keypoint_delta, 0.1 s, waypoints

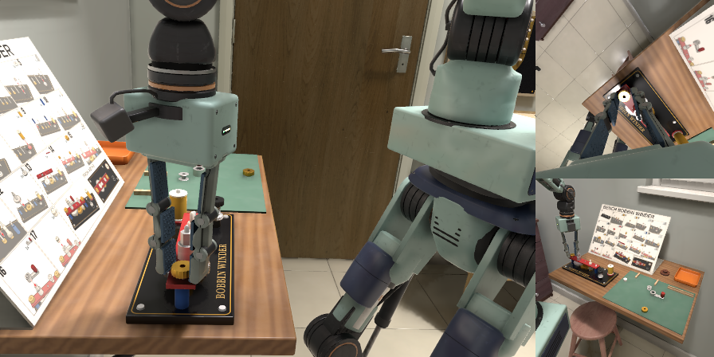R -76 261 430, 0 100 0, -94 0 35, 29. Base. Camera 1137, 3 35 94, 100 -7 0

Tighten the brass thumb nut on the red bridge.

R499499499503501512498501487 B500500500
